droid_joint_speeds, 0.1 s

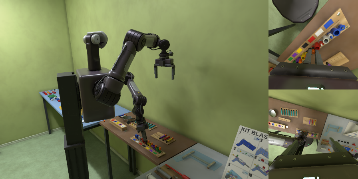R joints 148 -6 -131 70 -73 69 119, 503 0 487, 0 0 -100, 57 -82 0, 110. L joints 81 24 -114 113 -60 -27 141, 362 36 53, 17 -11 -98, 55 84 0, 12. Torso joints 730. Base. Camera -94 -1100 741, 32 91 -26, 94 -34 -5

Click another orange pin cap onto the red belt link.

[0.00, 0.00, 0.00, 0.00, 0.00, 0.00, 0.00, 0.00, 0.00, 0.00, 0.00, 0.00, 0.00, 0.00, 0.00, 0.79, 0.000, 0.000, 0.000, 0.00]
